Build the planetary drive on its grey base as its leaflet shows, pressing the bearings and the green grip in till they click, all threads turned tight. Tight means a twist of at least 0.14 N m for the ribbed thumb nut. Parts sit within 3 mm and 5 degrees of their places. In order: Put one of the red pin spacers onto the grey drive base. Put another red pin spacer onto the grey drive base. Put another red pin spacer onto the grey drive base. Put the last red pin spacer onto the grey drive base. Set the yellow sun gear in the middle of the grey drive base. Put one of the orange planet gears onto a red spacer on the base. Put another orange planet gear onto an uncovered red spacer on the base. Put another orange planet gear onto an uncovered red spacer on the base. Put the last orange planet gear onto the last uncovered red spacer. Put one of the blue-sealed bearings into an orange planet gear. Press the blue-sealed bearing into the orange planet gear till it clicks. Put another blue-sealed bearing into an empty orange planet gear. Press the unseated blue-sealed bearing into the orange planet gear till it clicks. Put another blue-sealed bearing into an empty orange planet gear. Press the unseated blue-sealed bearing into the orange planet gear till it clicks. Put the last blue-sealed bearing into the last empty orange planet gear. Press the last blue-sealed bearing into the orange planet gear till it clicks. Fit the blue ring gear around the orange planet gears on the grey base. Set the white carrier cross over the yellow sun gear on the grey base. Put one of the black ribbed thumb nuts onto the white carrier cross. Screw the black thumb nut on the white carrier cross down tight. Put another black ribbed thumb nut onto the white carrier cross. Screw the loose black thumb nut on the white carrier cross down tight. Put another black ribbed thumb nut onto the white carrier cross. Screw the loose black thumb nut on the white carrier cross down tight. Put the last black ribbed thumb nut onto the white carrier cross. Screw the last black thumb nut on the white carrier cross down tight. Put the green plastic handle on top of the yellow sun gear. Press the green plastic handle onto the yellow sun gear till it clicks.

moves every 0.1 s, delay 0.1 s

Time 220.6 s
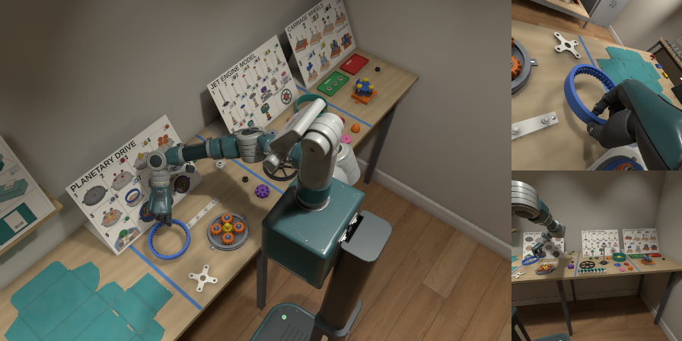C552 R424819448500600491504491400000t515540623i520559625m507545563r490542556l478541551e498755476

R543473506500464499500t506528486i503468482
R557484509500457499500t507529486i505468483
R562494511499455499500t506530485e516494517
R557508509499461498500e516498514
R545520507500474498500
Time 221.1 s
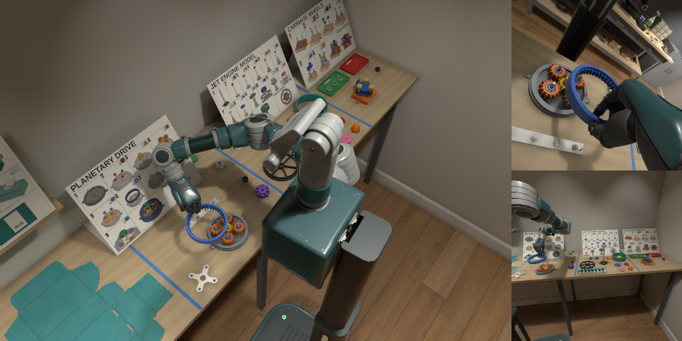C552 R450810453505600493566492425000t513540623i516559625m507545563r490543556l478542551e504750485

R528526504500486499500
R513524501500494499500
R503516499
R500507498
hold
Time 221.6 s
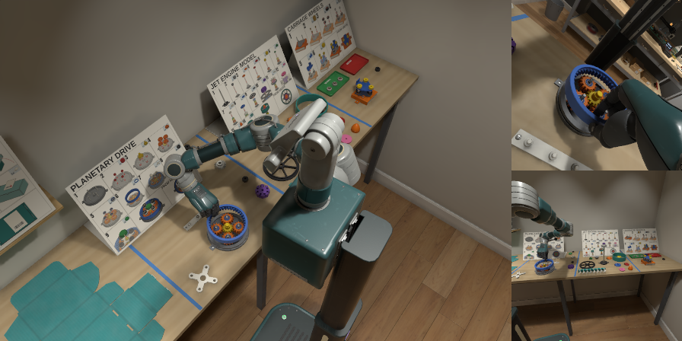C552 R459821455508600495579491439000t513540623i516559625m507545563r490543556l478542551e509754487

hold
hold
hold
R500502499498501498500
R500505499497502495500
R500506499497503494500
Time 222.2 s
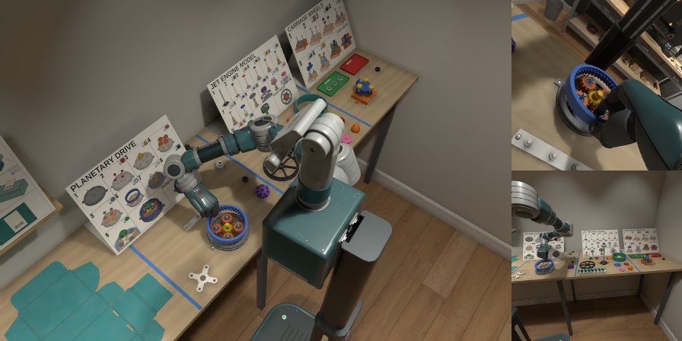C552 R460821455509599494578489439000t513540623i516559625m507545563r490543556l478542551e509754486

R500505499497502495500
R501503499498501497500
hold
R501499498
hold
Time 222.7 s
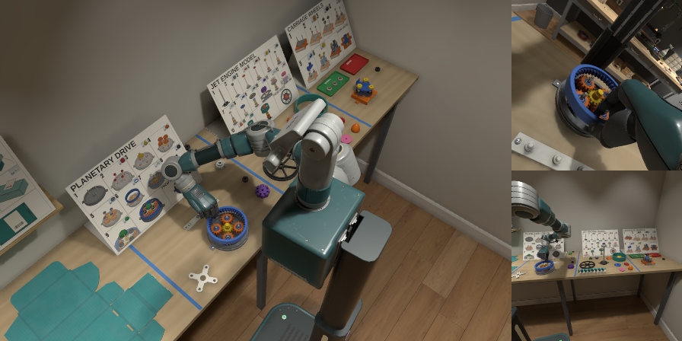C552 R460823455515598489575481437000t513540623i516559625m507545563r490543556l478542551e506756483

hold
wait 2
R500502498
R500505498
R500507498
R500507499
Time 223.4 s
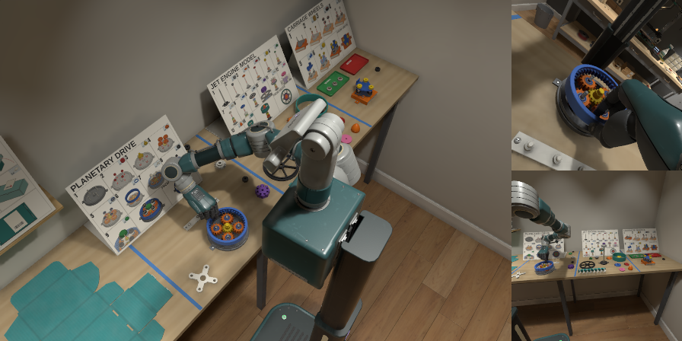C552 R460825455515598489575481437000t513540623i516559625m507545563r490543556l478542551e506757483

R501507499
R501507499
R500504499
hold
hold
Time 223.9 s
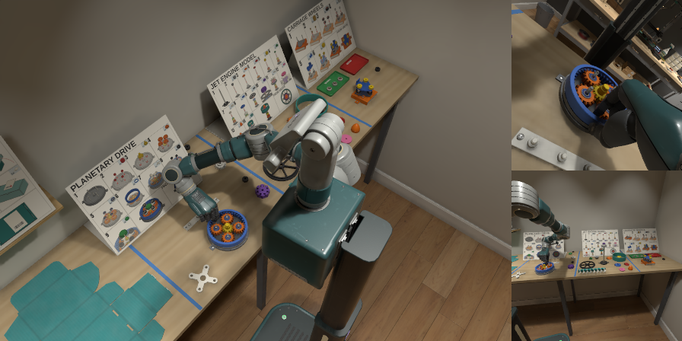C552 R460828455515598489575481437000t513540623i516559625m507545563r490543556l478542551e505758481

hold
Rt505526487i505471486m499500501r500500501l500500501
Rt504512494i503484493m499500502r500498503l501499503
Rt503495500i500499499m500499506r500498506l501498507
Rt501489502i498505500m500499510r500498509l500498505
Rt501488502i498505500m500499508l500499503
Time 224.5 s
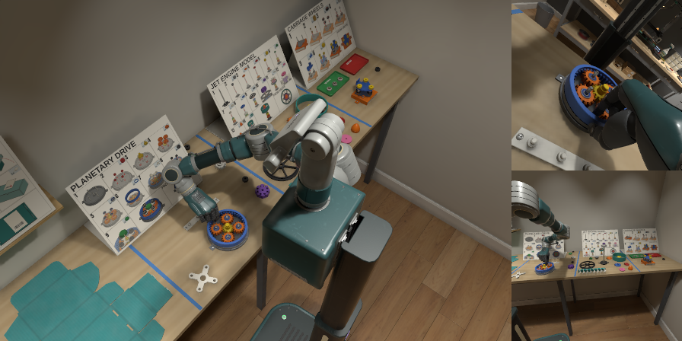C552 R460828455515598489576481437000t514538623i517560625m506544567r490541560l479540555e505758481

Ri498505500l500500502
Rt500497500i499502500m500500502
Ri500500501
R501497498501500501500t500501500i500499500m500500501l500500501
R501491498502500503500t500501500
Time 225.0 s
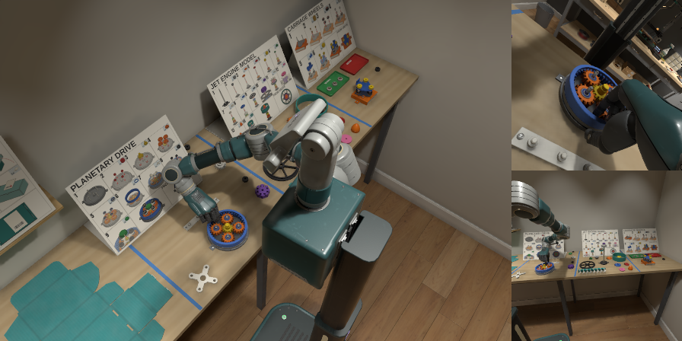C552 R460828455515598489575481437011t515528624i515566626m506544574r490540566l478540558e505758481

R501483498504500506500
R502476498507500509500l501500501e514484519
R503475498507500509500
R503480498505500507500
R501487498503501504500
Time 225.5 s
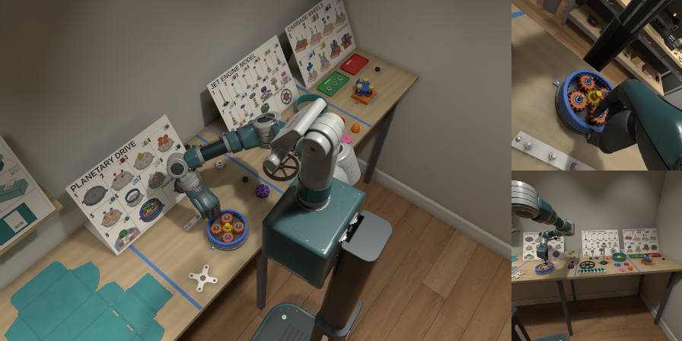C552 R460818455502600499577497436010t515529624i515564625m506544574r490540566l479539559e511753489

R500494498
hold
hold
Rt500499501i500502501
Rt500490502i499512502
Rt500476502i499527502
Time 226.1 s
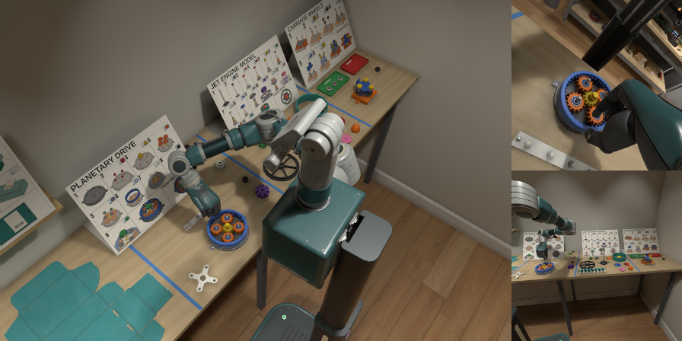C552 R460816455500600500577500436011t515528625i515566626m506544574r490540566l479539560e513751490

Rt500466499i500535498
Rt500468497i501529496
Ri501515496
hold
hold
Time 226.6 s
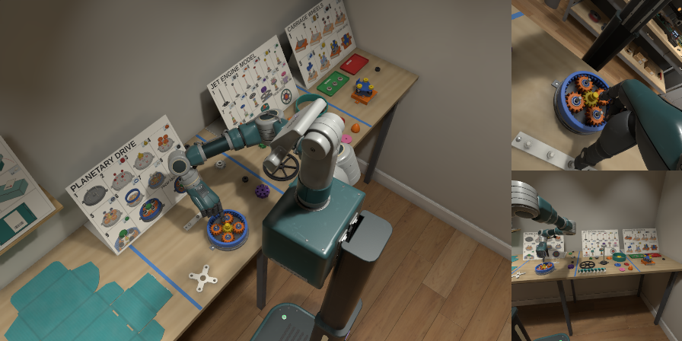C552 R460816455500600500577500436069t515489623i515603625m506544574r490540566l479539560e513751490

hold
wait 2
R500495493t500505501i500499500
R499490486t500512502i500493501
R497489471500503500500t500515501i500489501
R496491457500507500500t500513496i500492499
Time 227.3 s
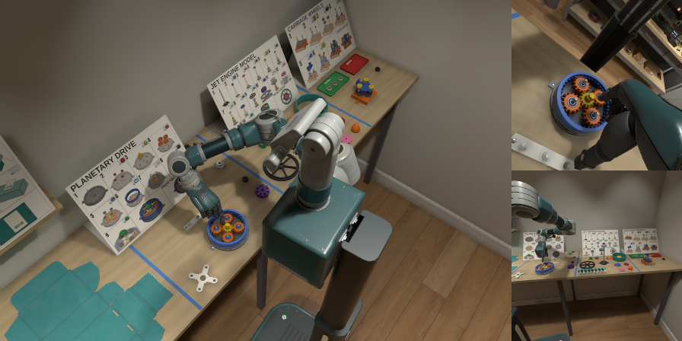C552 R460814452500600500577500436063t515493624i515598626m506544574r490540566l479539560e512751490

R496494444500509500500t500511491e487507488
R496497438500510500500t501511484i500494491e484508484
R495500436500511500500t501510486i500490484
R495504437500511500500t500505491i501490483
R495512439500511501500t499503498i500497497
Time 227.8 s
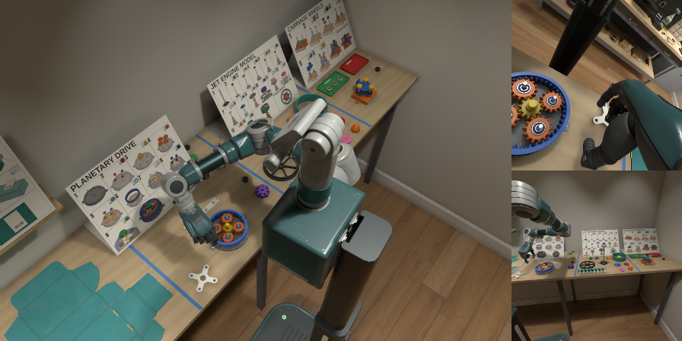C552 R457812424500600501565500424034t516514610i515583618m506544574r490540566l479539560e505755482

R496521445499510501500t500508498i500496503m500500498r500500498l500500499
R498533463499506500500t500501500i500500499m500500501r500500501l500499500
R499541482t500505499i501492494m500500499r500500499l500500499e498517482
R500535494500501501500t501509498i502488492m500500497r500500497l500500497e501511490
R500523499t500498500i500501498m500500501r500500501l500500501
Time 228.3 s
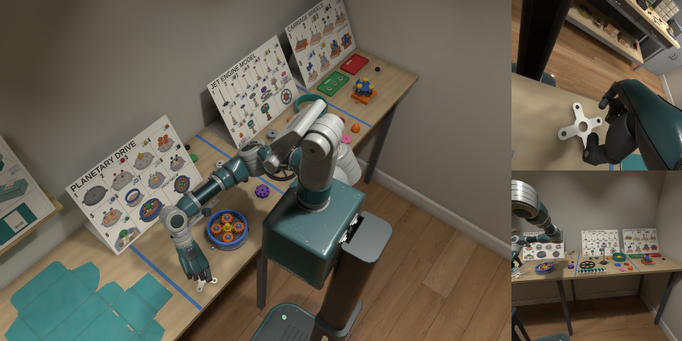C552 R455823401501600500554500416026t516519607i516577611m506544574r490540566l479539559e499765469

R501511500t500495500m500500502r500500502l500500501
R501504499r500500502
hold
hold
R499503499
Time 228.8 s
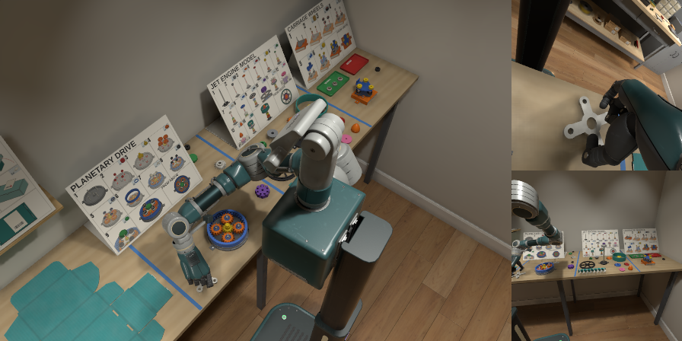C552 R455831400500600500554500416028t516517607i516577608m506544574r490540566l479539559e500767468

R498507499
R498511498
R498513498
R499511499
R500507499
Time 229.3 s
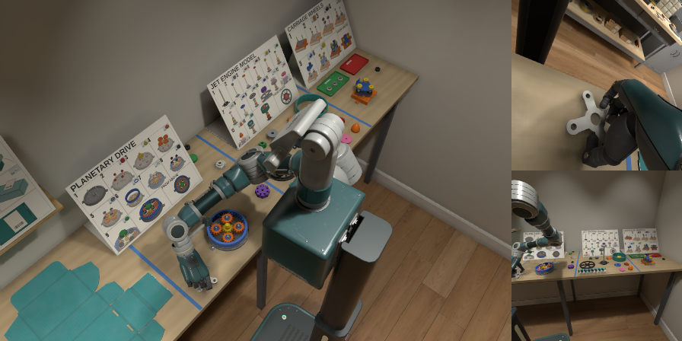C552 R454836400500600500554500416028t516517607i516577608m506544574r490540566l479539559e500769466

R501503499
R501501499
Rt500503500i500497500
Rt501505500i501492501
Rt501505500i501495500
Ri501495500
